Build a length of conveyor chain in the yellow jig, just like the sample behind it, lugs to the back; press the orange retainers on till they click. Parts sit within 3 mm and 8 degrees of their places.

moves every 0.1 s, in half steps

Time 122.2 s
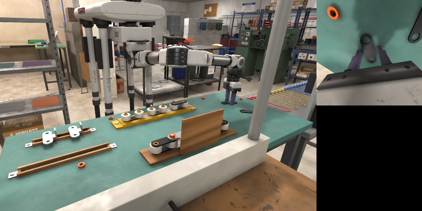C522 R600598503500600500515500401046e520529464

R500502500500500500460
R500502500500500500460
hold
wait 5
R500488500
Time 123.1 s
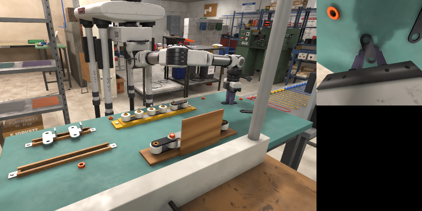C522 R600598503500600500515500401032e520529464

R498468499
R496434499500498500500
R489412496500496500500
R467414487500492500500
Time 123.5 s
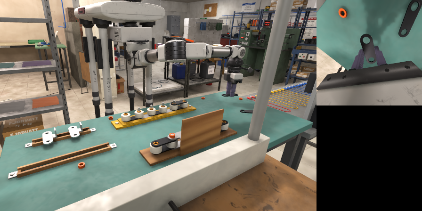C522 R599584502500600500517500402032e518523464

R441432474499490502500
R418460463499490502500
R403484457499492502500
R396498454502492501500
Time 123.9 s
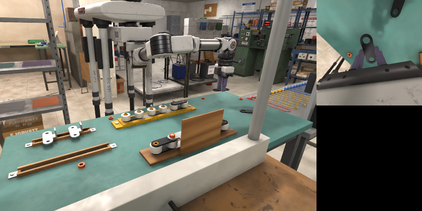C522 R581576495500600499524499403032e502517457

R395500456502492501500
R393502455499490502500
R394500453499490502500
R396500454501492503500
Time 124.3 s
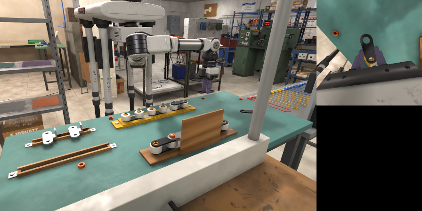C522 R558576485500600500531500405032e478517451

R396500454502492501500
R396502454500492500500
R394502453499492502500
R395500456499490502500
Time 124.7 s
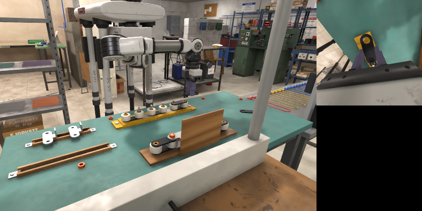C522 R539576477500600500536499407032e452519452

R395500456501490503500e379526527
R396500454502492501500e386530537
R396500454500492500500e387530546
R397500455499492502500
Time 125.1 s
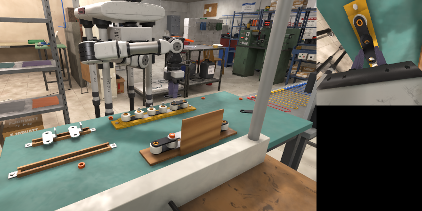C522 R514576466500600500543500410032e427525460

R401502456499492502500
R419504466500494500500
R441506474500496500500
R467508485499496502500
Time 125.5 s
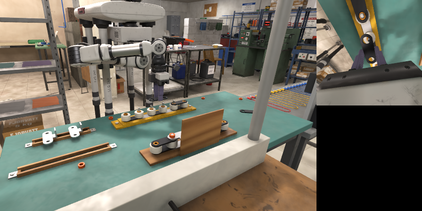C522 R498577460500600500546500411032e410530470

R486508492
hold
hold
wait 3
R501504496501498498500
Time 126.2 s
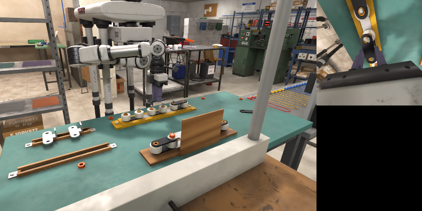C522 R498578459500600499547500412032e409531471

R503510493501494496500
R504520491500494496500
R505528493500496496500
R503530497
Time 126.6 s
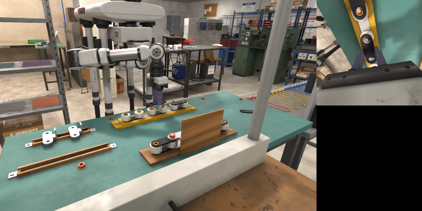C522 R498582458503600500550499413032e408535471

R500526500
R500520500
R500514500
hold
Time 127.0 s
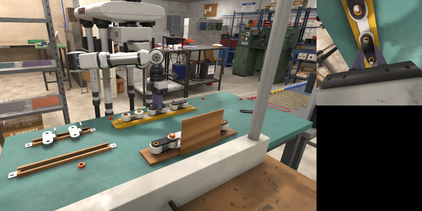C522 R498587457503600500550498414032e408537471

hold
R500502500
hold
hold
R500500500
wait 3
R500500500500500500515
hold
hold
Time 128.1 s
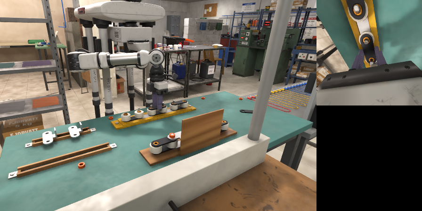C522 R498587457503600500550499414032e408537471

hold
hold
hold
R500496500
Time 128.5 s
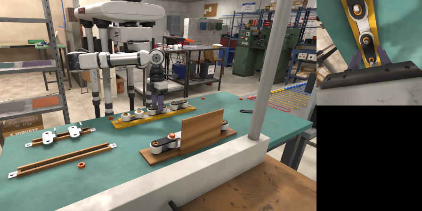C522 R498587457503600500550499414047e408537471

R500484500
R504468501500502500500
R516450502500508500500
R538448507500512500500
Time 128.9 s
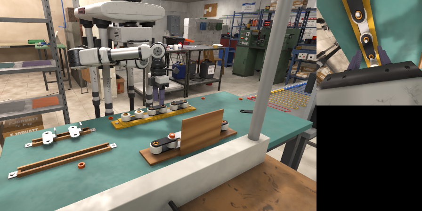C522 R501579458503600500547498412047e410533470

R567464510500514500500
R590484512502516501500
R602496515502516501500
R606500516500516500500
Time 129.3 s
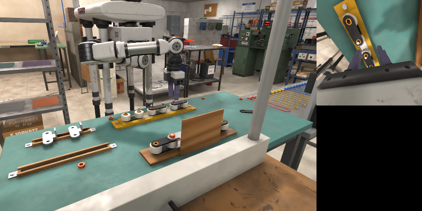C522 R520575460502600500537500407047e426526460

R606502516500516500500
R608500515500516500500
R608502515500516500500
R608502515500516500500
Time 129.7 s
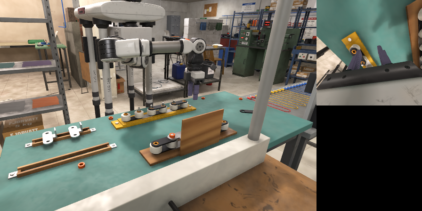C522 R542576464501600500525500403047e450521452

R608500515500516500500
R608500515498518499500
R608500515498516499500
R606502514501516498500
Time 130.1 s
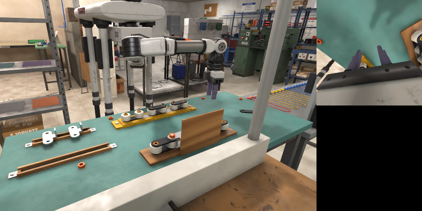C522 R563576467500600500514500401047e474519450

R606502514501516498500
R606502514500516500500
R608500515498516499500
R608500515498516499500
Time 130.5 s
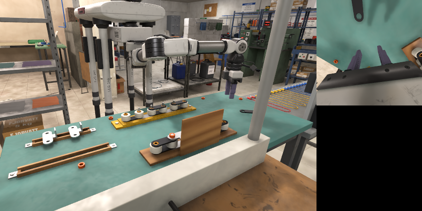C522 R585576470500600500502500400047e497519455

R606502514500516500500
R604508514500514500500
R599516511498514499500
R584520510499514497500
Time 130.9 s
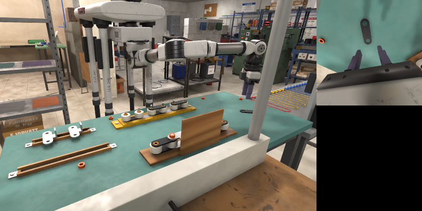C522 R610578473499600500490500400047e518522464

R557520508501512498500
R532516502500508500500
R512510498
R503504499
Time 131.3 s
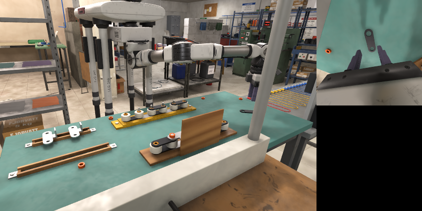C522 R616581474499600500485500401047e526525470

hold
hold
hold
R501510498
R501522498
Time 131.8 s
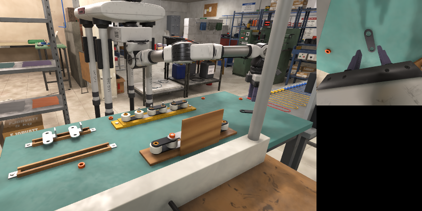C522 R616582474499600500485500401047e526525470

R500544496500502500500
R500560494
R500562494499502497500
R501552496
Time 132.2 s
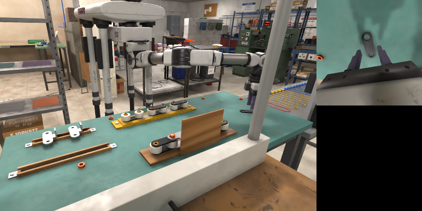C522 R616591473499600500484500401047e526530468

R501536498
R500522500
R500510500
hold
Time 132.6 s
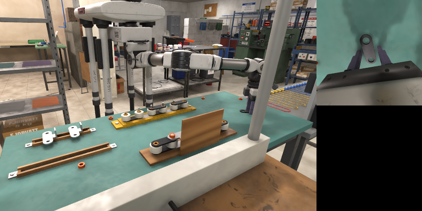C522 R616598473500600500484500401047e526533468

hold
R500500500500500500460
R500500500500500500460
R500500500500500500460
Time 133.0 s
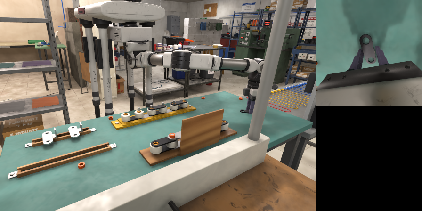C522 R616598473501600500484500401032e526533468

R500500500500500500463
hold
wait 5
R500484500
R500466500
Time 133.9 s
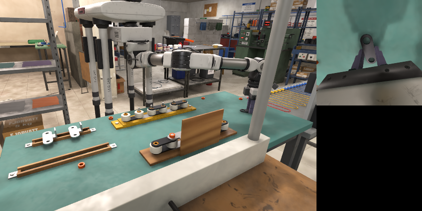C522 R616596473501600500484500401032e526533468

R496434499500496500500
R486414497499492502500
R462416493500488500500
R437436486502486501500
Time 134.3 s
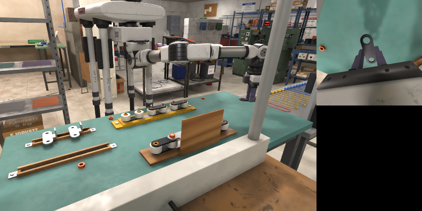C522 R612582472500600499489499401032e522525466

R411462480502484501500
R396484476499484502500e402490448
R389496475499486502500e394494452
R387502475501486503500e393494460
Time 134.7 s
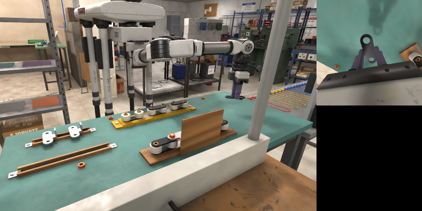C522 R589577467500600499502499400032e502521456

R387502475502486501500e393498466
R387500476502486501500
R387500476501486503500
R387502476501486503500
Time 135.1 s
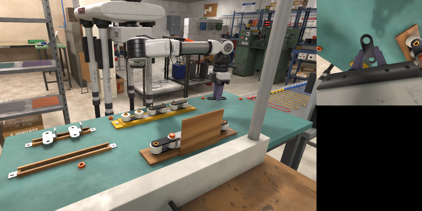C522 R565576462500600499512499401032e479520451

R387502475502486501500
R387500475502486501500
R387500475501486503500
R389500475499486502500
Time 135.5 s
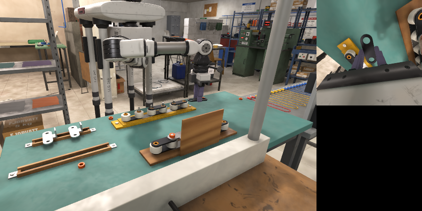C522 R545576457500600500521500402032e455521451

R389502475500486500500
R389500477502486501500
R387500476501486503500
R389500475499486502500
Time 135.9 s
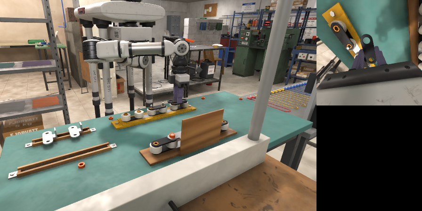C522 R518577452500600500532500405032e431524458

R389500475500486500500
R389500475502486501500
R389498475501486503500
R389498475499486502500
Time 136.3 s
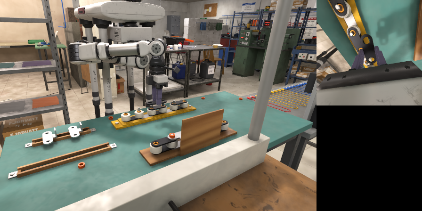C522 R495576446500600500542500409032e411528470

R389500475500488500500
R395502478502488501500
R415504481501490503500e454502555
R439506486499492502500e471480545
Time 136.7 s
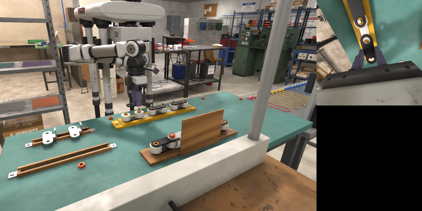C522 R475577442500600500549501413032e397531484

R466508493499494502500e482480529
R486508497
hold
hold
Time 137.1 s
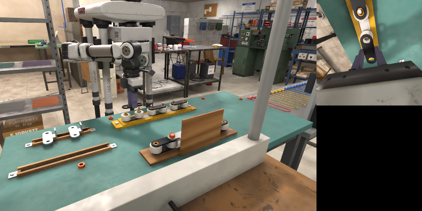C522 R471578441499600500551501414032e395529487

hold
hold
R500500500
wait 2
R497508501500502496500
R497518501499502493500
R497528501498502495500
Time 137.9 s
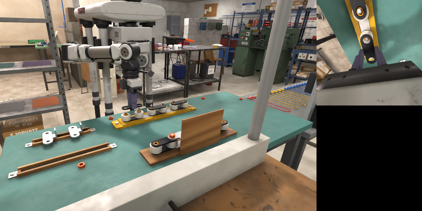C522 R471580442502600500550499414032e394531489

R500532500
R500528500
R500520500
R499510502
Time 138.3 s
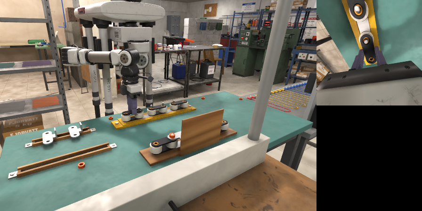C522 R471586442502600499550498413032e393534489

hold
R500500500
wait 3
R500500500500500500515
hold
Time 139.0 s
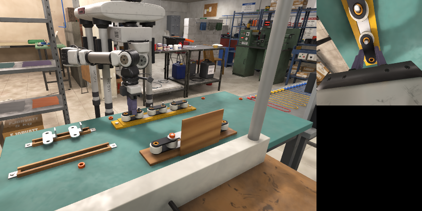C522 R471587442502600499550498413032e393534489

hold
hold
hold
hold
R500492500
